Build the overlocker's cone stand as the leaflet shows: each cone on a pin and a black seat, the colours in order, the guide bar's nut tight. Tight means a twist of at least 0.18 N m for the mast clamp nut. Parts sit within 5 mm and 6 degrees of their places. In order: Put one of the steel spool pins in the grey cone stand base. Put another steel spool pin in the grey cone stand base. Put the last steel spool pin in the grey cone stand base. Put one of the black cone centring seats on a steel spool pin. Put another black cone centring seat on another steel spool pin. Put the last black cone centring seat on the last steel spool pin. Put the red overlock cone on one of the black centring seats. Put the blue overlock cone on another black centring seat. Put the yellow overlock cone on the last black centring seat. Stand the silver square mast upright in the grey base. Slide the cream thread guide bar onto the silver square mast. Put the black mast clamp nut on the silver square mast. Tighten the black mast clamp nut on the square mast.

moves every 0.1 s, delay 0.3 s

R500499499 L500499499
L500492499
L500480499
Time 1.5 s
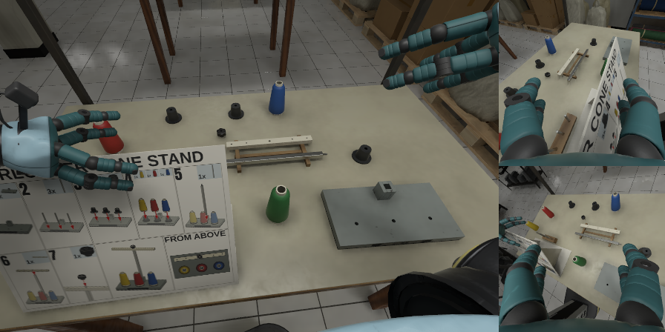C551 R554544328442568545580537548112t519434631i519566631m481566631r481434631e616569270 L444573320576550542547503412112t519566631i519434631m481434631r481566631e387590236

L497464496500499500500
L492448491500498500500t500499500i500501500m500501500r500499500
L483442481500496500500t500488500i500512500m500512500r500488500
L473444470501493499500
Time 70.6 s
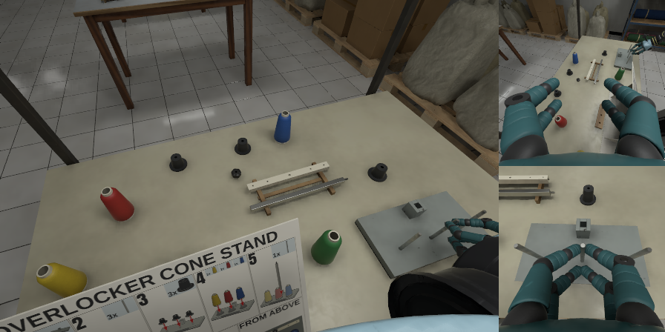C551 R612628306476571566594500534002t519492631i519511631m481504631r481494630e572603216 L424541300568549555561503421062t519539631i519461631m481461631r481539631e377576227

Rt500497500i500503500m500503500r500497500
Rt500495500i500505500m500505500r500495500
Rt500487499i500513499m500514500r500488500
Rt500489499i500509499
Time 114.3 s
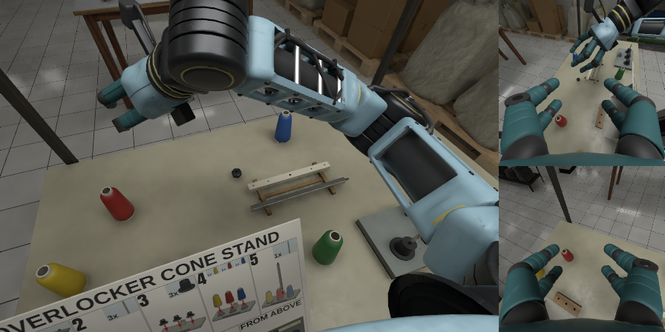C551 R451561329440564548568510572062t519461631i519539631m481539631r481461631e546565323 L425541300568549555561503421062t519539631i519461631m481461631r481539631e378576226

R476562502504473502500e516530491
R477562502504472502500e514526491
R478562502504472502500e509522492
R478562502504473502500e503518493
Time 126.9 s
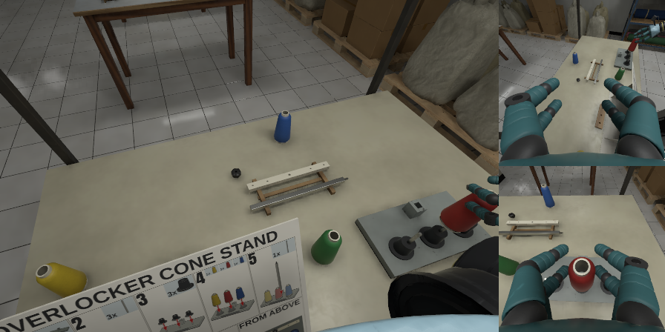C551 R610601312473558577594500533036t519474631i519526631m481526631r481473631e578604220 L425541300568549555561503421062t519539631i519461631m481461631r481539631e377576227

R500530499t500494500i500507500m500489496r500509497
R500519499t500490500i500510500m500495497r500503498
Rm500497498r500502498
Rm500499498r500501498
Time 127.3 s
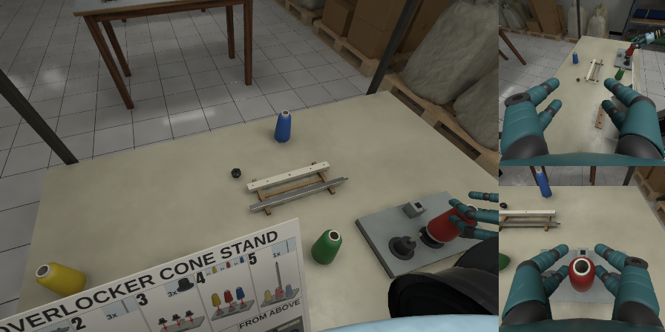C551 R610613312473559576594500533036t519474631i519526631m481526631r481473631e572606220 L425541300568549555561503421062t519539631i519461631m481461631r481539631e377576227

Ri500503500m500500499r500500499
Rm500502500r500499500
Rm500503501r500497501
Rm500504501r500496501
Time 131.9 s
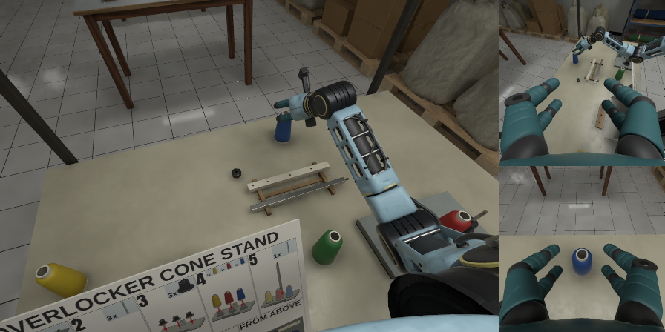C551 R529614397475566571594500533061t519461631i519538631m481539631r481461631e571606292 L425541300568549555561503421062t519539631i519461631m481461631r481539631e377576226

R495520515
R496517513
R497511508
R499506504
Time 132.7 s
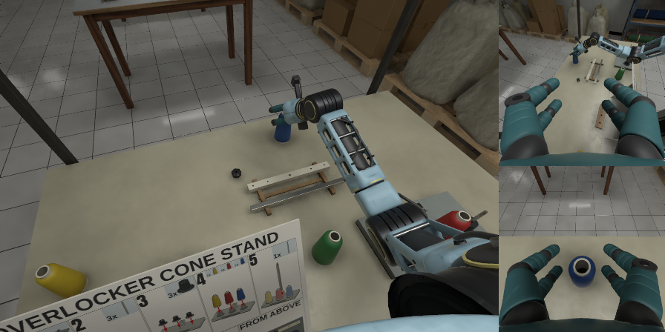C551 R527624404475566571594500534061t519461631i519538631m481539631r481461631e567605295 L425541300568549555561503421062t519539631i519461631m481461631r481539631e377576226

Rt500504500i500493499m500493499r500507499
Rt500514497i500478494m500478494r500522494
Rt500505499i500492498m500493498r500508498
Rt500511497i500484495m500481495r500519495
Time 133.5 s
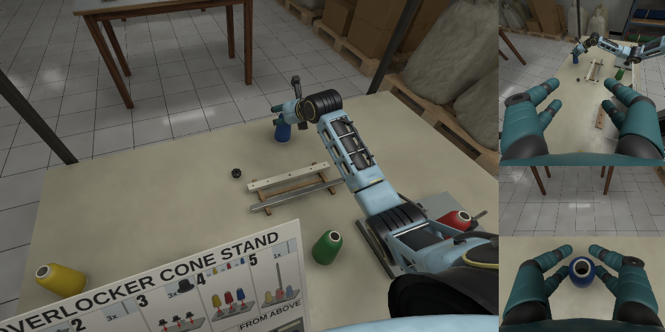C551 R527624404475566571594500534017t519482629i519515628m481527630r481474631e567605295 L425541300568549555561503421062t519539631i519461631m481461631r481539631e377576226

Rr500503499
Rm500497500
R501498499r500504499
R503489498500501500500m500496499
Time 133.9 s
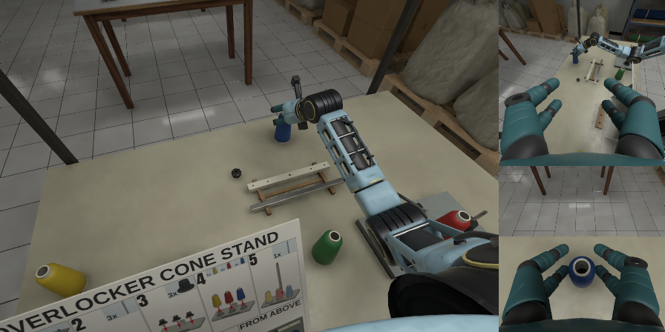C551 R527624404475566571594500534036t519474631i519526631m481528632r481472632e567605295 L425541300568549555561503421062t519539631i519461631m481461631r481539631e377576226

R507479494500502500500r500504499
R520475483500505500500e516500492
R535477471500508500500m500496499r500505499
R547481461500511500500
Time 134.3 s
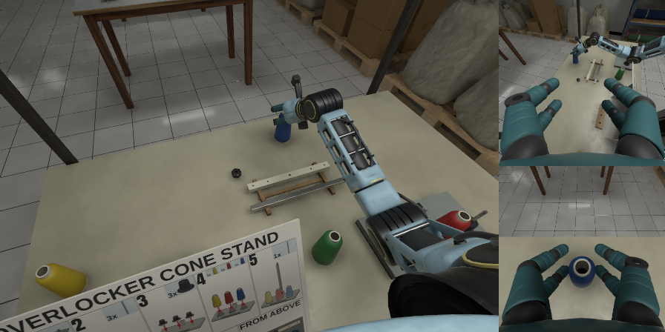C551 R527621404475566571594500533036t519474631i519526631m481527632r481472631e567605295 L425541300568549555561503421062t519539631i519461631m481461631r481539631e377576226

R553483457500513500500m500495499
R555484455500514500500r500505499
R555484455500514500500
R556484455500514500500r500506499
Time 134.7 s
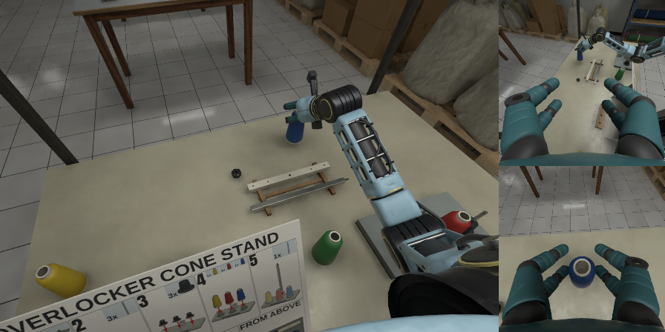C551 R539615394482566573597500523036t519474631i519526631m481527631r481473631e576607287 L425541300568549555561503421062t519539631i519461631m481461631r481539631e377576226

R556484455499514500500m500494499
R557485454499514500500m500494498e520501460
R556485454499514500500
R556485454499514499500r500506499
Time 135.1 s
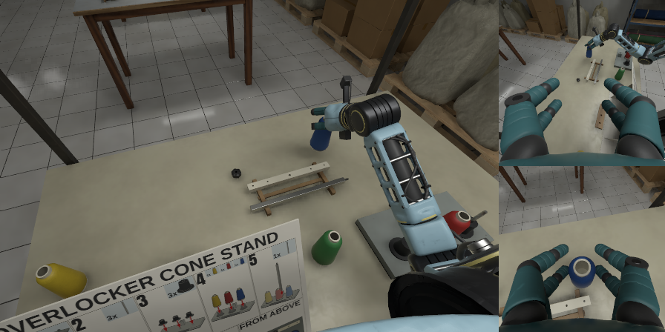C551 R557610380493565575600501509036t519474631i519526631m481527631r481473631e583610274 L425541300568549555561503421062t519539631i519461631m481461631r481539631e377576226

R556484454500514499500m500493499
R557485454499515499500m500493499r500507499
R557485454499515499500e503499463
R557485454499515499500e501498465
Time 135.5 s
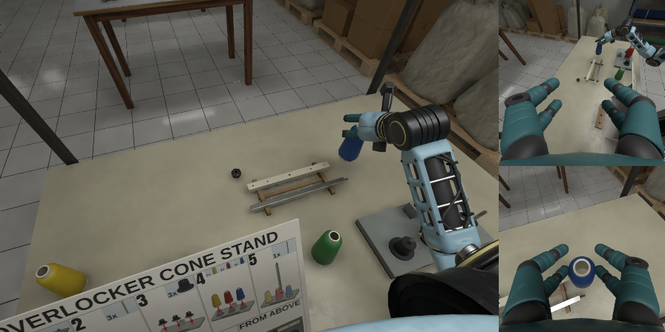C551 R574605366504566575600501494036t519474631i519526631m481527631r481473631e587610261 L425541300568549555561503421062t519539631i519461631m481461631r481539631e377576226

R557485454499514499500r500508498e499498467
R557485454500514500500e497499470
R557485454500514500500m500492499e496499474
R556485454500515500500m500492498e495499476
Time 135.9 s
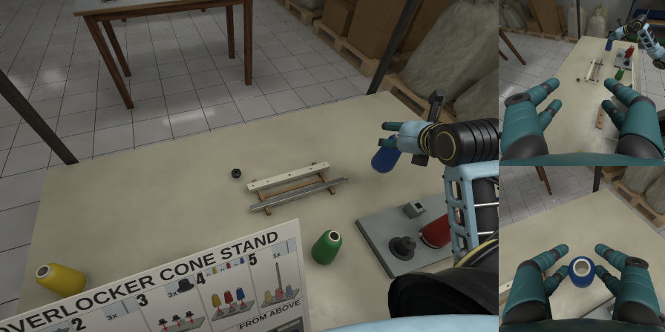C551 R592600352515566574598501480036t519474631i519526631m481527631r481473631e587610250 L425541300568549555561503421062t519539631i519461631m481461631r481539631e377576226

R556484455499515499500
R557485454499515499500m500491498
R557485454499515499500r500508498
R556487455500514500500
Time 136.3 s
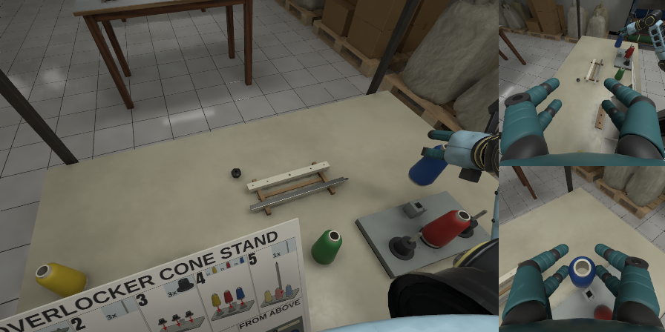C551 R609595338526566571594501465036t519474631i519526631m481527631r481473631e585609242 L425541300568549555561503421062t519539631i519461631m481461631r481539631e377576227

R552490458500513500500m500491498e500496488
R539501467500510500500
R526511478499507499500
R513513488m500490498
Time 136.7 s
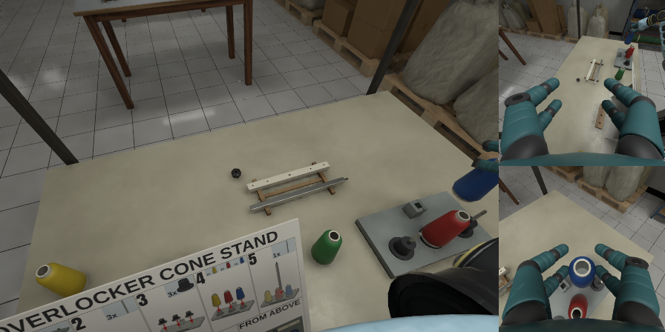C551 R627591324536566566588501452036t519474631i519526631m481527631r481473631e585609238 L425541300568549555561503421062t519539631i519461631m481461631r481539631e377576227

Rr500509498
R502504498500501500500
hold
hold
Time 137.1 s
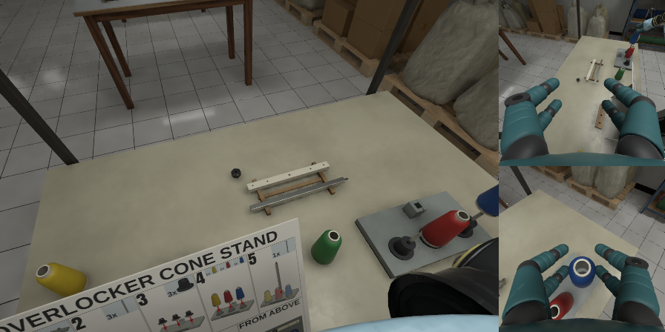C551 R633594319540566564585500447036t519474631i519526631m481527631r481473631e582609235 L425541300568549555561503421062t519539631i519461631m481461631r481539631e377576227

Rm500490498
hold
Rm500489498
hold
Rr500510498
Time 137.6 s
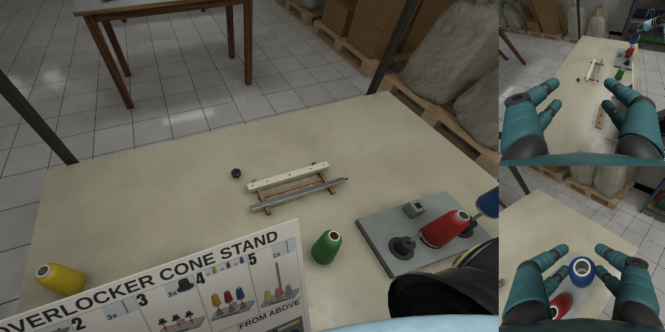C551 R633595319540566564585500447036t519474631i519526631m481527631r481473631e582609235 L425541300568549555561503421062t519539631i519461631m481461631r481539631e377576227

R500501499m500489497
R500509498
R500519498
R500530498
R499538498m500489497r500511497
R499542498
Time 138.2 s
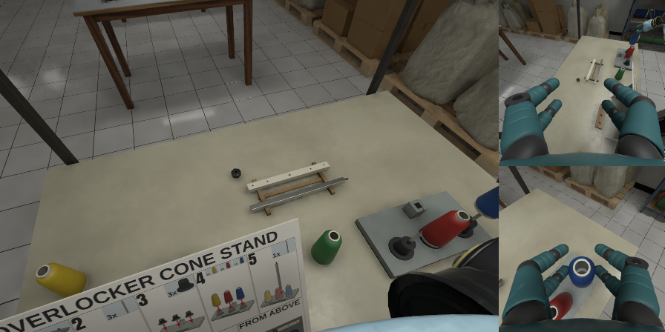C551 R633597319540566564585500447036t519474631i519526631m481526631r481473631e580610234 L425541300568549555561503421062t519539631i519461631m481461631r481539631e377576227

R499543498e473505488
R500538498e478503490
R500530498t500494500i500506500m500495498r500505498e484502492
R500519498t500490500i500510500m500501499r500500499
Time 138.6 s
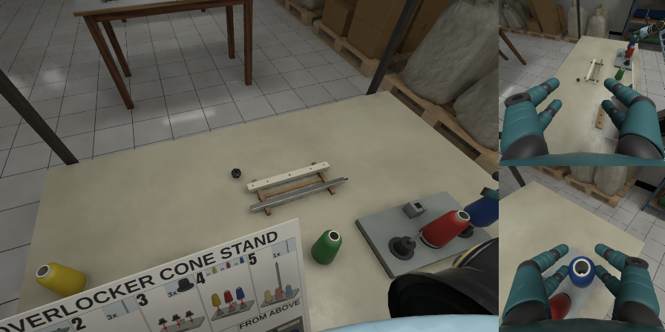C551 R633609319540566564585500447036t519474631i519526631m481526631r481473631e572612231 L425541300568549555561503421062t519539631i519461631m481461631r481539631e377576227

Rm500502499r500498499
Rm500503499r500497499
Rm500504500r500496500
Rm500506501r500494501
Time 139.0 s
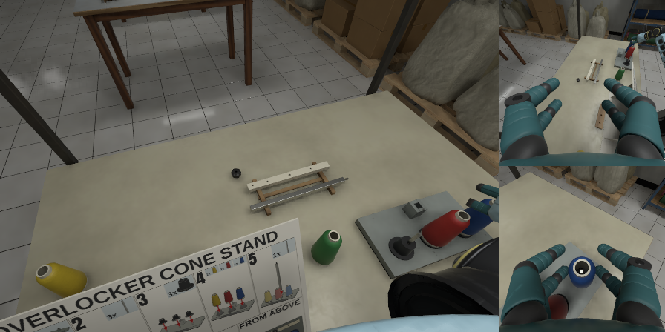C551 R633617318540566564585500447052t519466631i519533631m481528631r481472630e567613229 L425541300568549555561503421062t519539631i519461631m481461631r481539631e377576227

Rm500506501r500494501
hold
hold
hold
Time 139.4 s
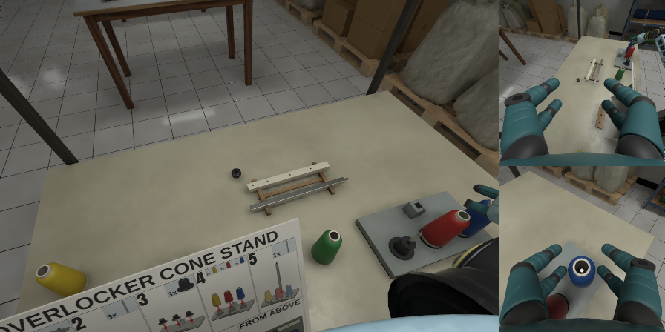C551 R633617318540566564585500447055t519464631i519536631m481533631r481466631e567613229 L425541300568549555561503421062t519539631i519461631m481461631r481539631e377576227

R499492496m500501500
R497484493
R494474489
R493468487
R494462489
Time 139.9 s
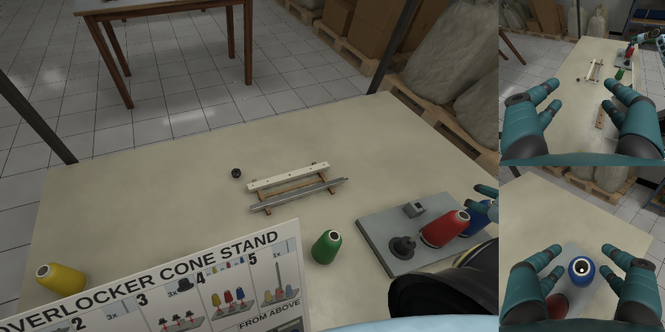C551 R632615317540566564585500447055t519464631i519536631m481536631r481464631e568612229 L425541300568549555561503421062t519539631i519461631m481461631r481539631e377576227

R496460492
R498463496
R499470498
R500481499
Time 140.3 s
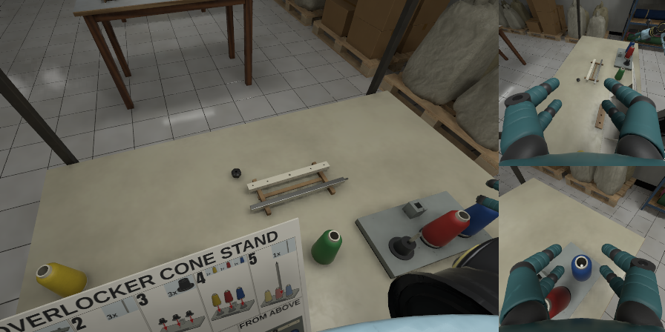C551 R631605314540566564585500447055t519464631i519536631m481536631r481464631e571611229 L425541300568549555561503421062t519539631i519461631m481461631r481539631e377576227

hold
hold
hold
R500499499
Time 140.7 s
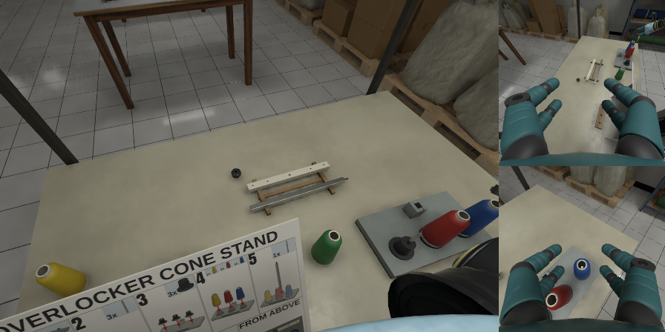C551 R630597314540566564585500447055t519464631i519536631m481536631r481464631e576610230 L425541300568549555561503421062t519539631i519461631m481461631r481539631e377576227

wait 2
R501497499e501495497 L500497499e500497500
R501492499e501490497 L500491499e500492500
R501484499e501482497 L500484499e500484500
R500477499e500477499 L501476499e500477500
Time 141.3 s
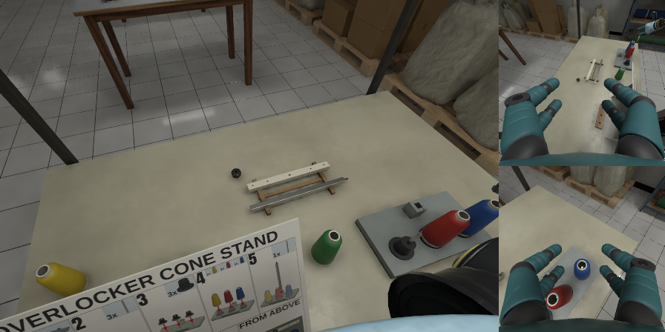C551 R630597314540566564585500447055t519464631i519536631m481536631r481464631e577610230 L425541300568549555561503421062t519539631i519461631m481461631r481539631e377576227

R500470499e502472501 L501470499e500471502
R500465499e504470502 L501465499e499467503
R500466499e503470501 L500466499e499468502
R501469499e502470501 L500468499e500469501
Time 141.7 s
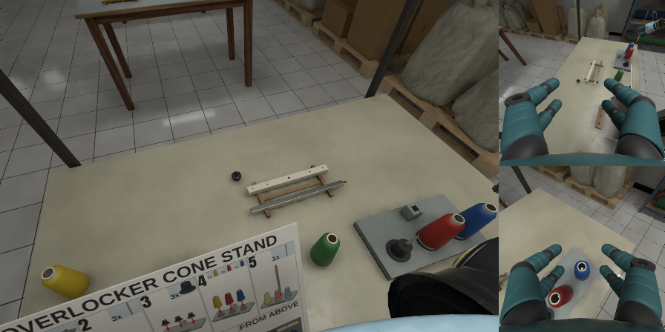C551 R630596314540566564585500447055t519464631i519536631m481536631r481464631e577610230 L425541300568549555561503421062t519539631i519461631m481461631r481539631e377576227

R501471499e500471500 L500470499e500471500
R501471499e500471500 L501470499e500471500
R500470499e500471500 L501470499e500471500
R500470499e500471500 L501470499e500471500
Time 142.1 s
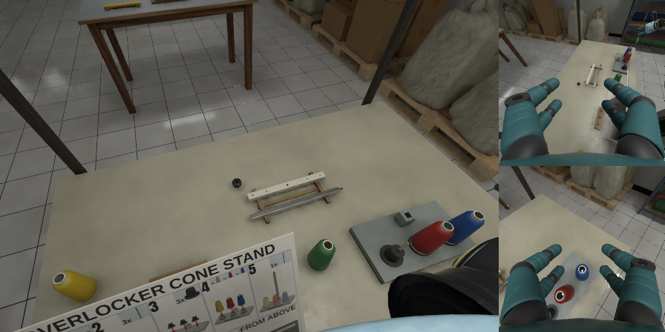C551 R630595314540566564585500447055t519464631i519536631m481536631r481464631e578609230 L424539300568549555561503421062t519539631i519461631m481461631r481539631e377575228

R500470499e500471500 L500471499e500471500
R500471499e500471500 L500471499e500471500
R500472499e500471500 L500472499e500472500
R501471499e500472500 L501471499e500472500
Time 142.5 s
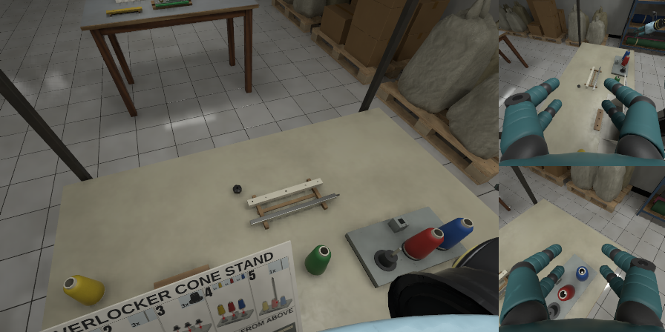C551 R630595314540566564585500447055t519464631i519536631m481536631r481464631e578609230 L425539300568549555561503421062t519539631i519461631m481461631r481539631e377575228

R501472499e500472500 L501471499e500472500
R501472499e500472500 L501471499e500472500
R500473500e499472500 L500472499e500473499
R500474499e497472499 L500474499e501474498
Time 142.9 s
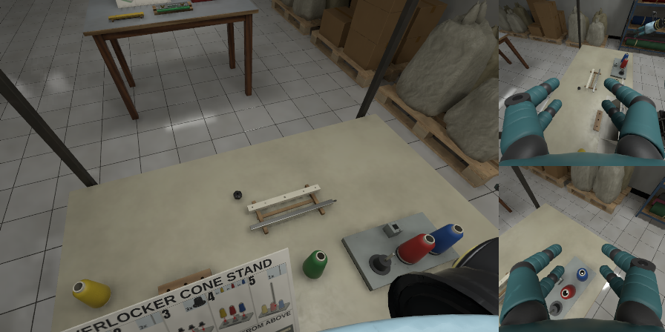C551 R630595314540566564585500447055t519464631i519536631m481536631r481464631e578609230 L425539300568549555561503421062t519539631i519461631m481461631r481539631e377575228

R500479499e494473497 L500479498e501477496
R500485499e495481497 L501486498e501484497
hold
L500496499
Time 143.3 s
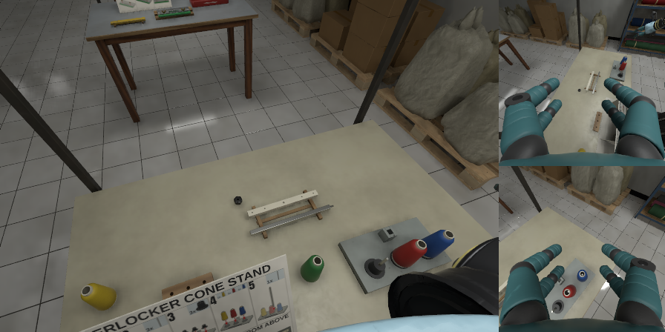C551 R630596314540566564585500447055t519464631i519536631m481536631r481464631e577610230 L424540300568549555561503421062t519539631i519461631m481461631r481539631e377575227

hold
hold
hold
hold
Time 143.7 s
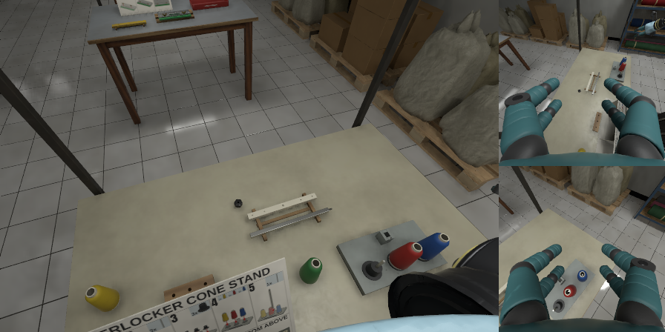C551 R630597314540566564585500447055t519464631i519536631m481536631r481464631e577610230 L424541300568549555561503421062t519539631i519461631m481461631r481539631e377576227

hold
L504499499499500497500
L511496499498501491500e502504501
L523491499494503479500e504509501
L535484499489504465500e507514502
L543474497481506450500e510521502
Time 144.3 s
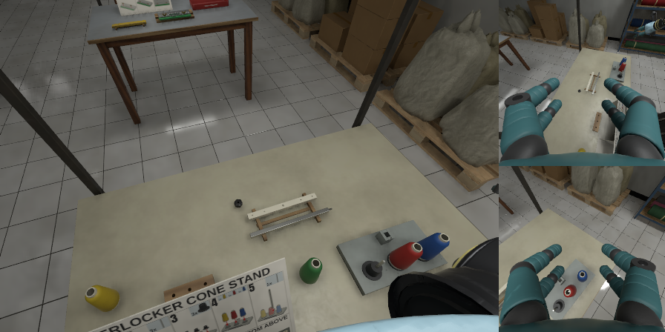C551 R630597314540566564585500447055t519464631i519536631m481536631r481464631e577610230 L425541300568549554561502421062t519539631i519461631m481461631r481539631e377576227

L544462496472508435500e514528502
L537451496461512421500e518534501
L519443501449517409500e523539499
L494444511437523399500e528542496
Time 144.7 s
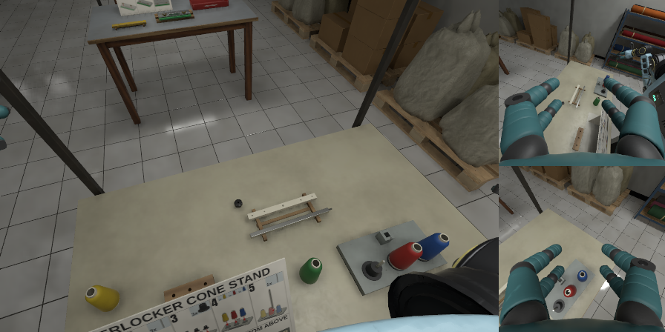C551 R630597314540566564585500447055t519464631i519536631m481536631r481464631e577610230 L436535300585526546553470421062t519539631i519461631m481461631r481539631e380582228

L466457527426531392500e533545492
L442483546419538387500
L430521564416544383500
L433565574416548380500
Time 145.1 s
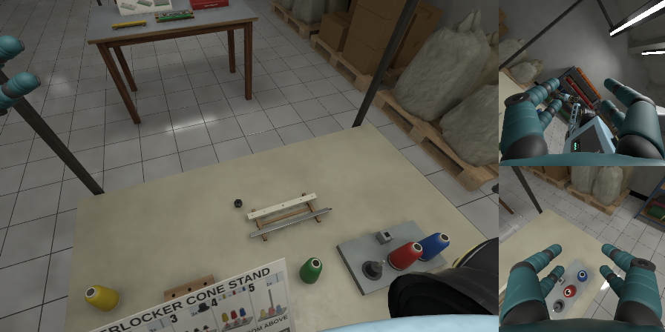C551 R630597314540566564585500447055t519464631i519536631m481536631r481464631e577610230 L442516300585461534478414455062t519539631i519461631m481461631r481539631e387593227

L451606574418548380500
L480636563421545382500
L510651545425540389500e545529475
L535650523429534398500e541523476
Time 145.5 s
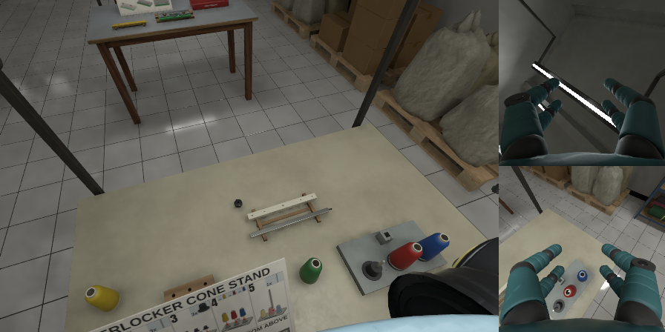C551 R630597314540566564585500447055t519464631i519536631m481536631r481464631e577610230 L420521320528429565408500540062t519539631i519461631m481461631r481539631e399606222

L550636502435527412500e535516478
L556614486443520426500e530512481
L554589478452515442500
L546564477462511457500
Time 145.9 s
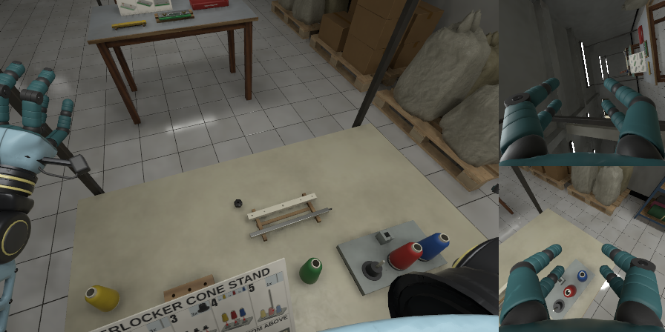C551 R630597314540566564585500447055t519464631i519536631m481536631r481464631e577610230 L423573336510491599509599508062t519539631i519461631m481461631r481539631e413614214

L533541481473508472500
L519522488484505484500
hold
hold
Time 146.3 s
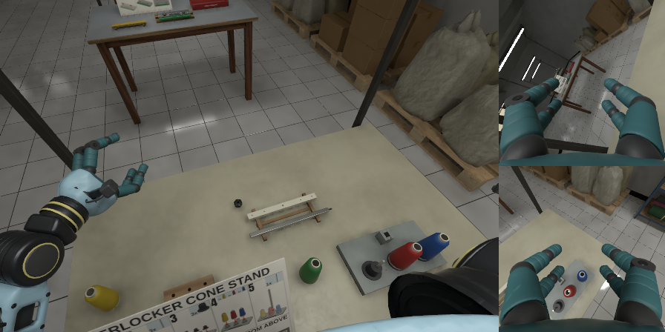C551 R630597314540566564585500447055t519464631i519536631m481536631r481464631e577610230 L438597330527523593554576465062t519539631i519461631m481461631r481539631e420617209

hold
hold
hold
L490506495498498498500
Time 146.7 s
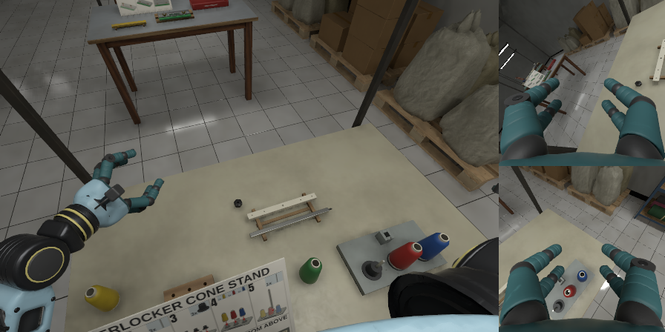C551 R630597314540566564585500447055t519464631i519536631m481536631r481464631e577610230 L441601328533529590560567456062t519539631i519461631m481461631r481539631e420617209

L479515490496496496500
L465526484492493493500
L454534479490490490500
L447539475488489488500
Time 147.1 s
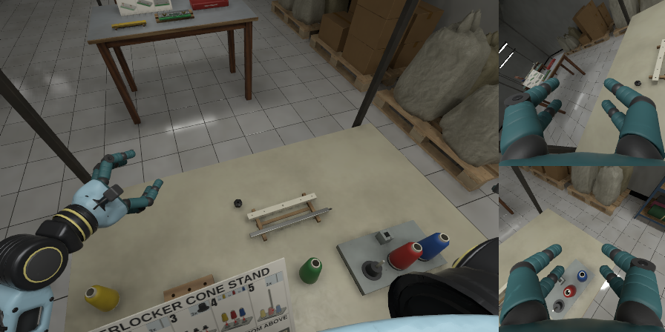C551 R630597314540566564585500447055t519464631i519536631m481536631r481464631e576610230 L439602327532530590562565456062t519539631i519461631m481461631r481539631e419616207

L445542472487488487500
L446544468486488487500
L449545465486487487500
L454546460485487487500e507490470
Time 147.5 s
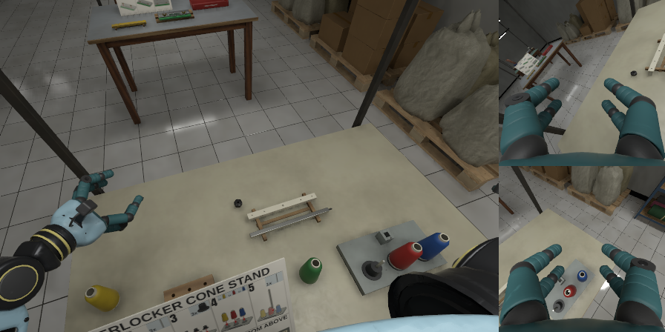C551 R630597314540566564585500447055t519464631i519536631m481536631r481464631e577610230 L424614320527538589573552456062t519539631i519461631m481461631r481539631e417614198

L459546455485486487500e511490469
L466547449485486487500
L472547445485487487500
L478546441485487487500
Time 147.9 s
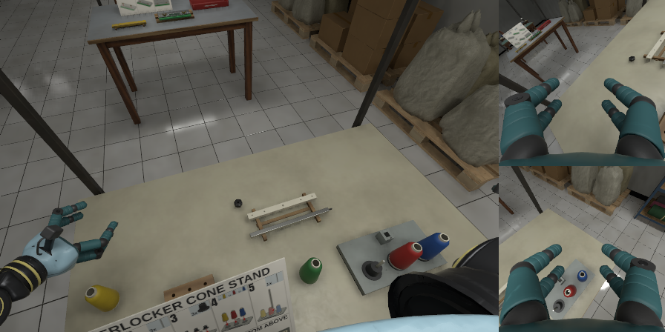C551 R630597314540566564585500447055t519464631i519536631m481536631r481464631e577610230 L409628309521548585585534460062t519539631i519461631m481461631r481539631e418610189

L483545440486488487500
L486545441486488487500
L488545446487488488500
L493540466489491490500
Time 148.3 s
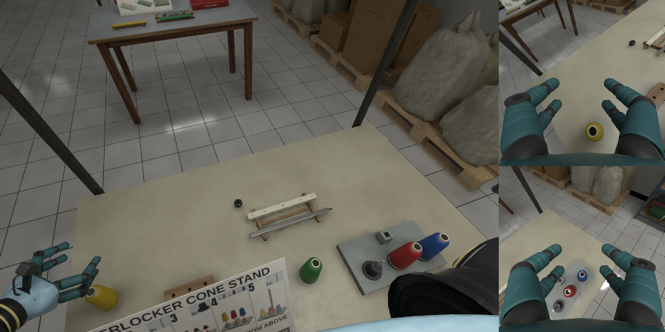C551 R630597314540566564585500447055t519464631i519536631m481536631r481464631e577610230 L401643291517558580594515469062t519539631i519461631m481461631r481539631e423606178

L497534486
L500523500496497497500
hold
hold
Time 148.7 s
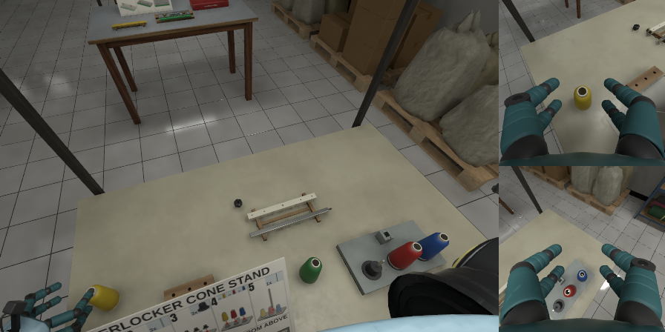C551 R630597314540566564585500447055t519464631i519536631m481536631r481464631e577610230 L398656278516565574598501478062t519539631i519461631m481461631r481539631e427603174

hold
hold
hold
R500500500
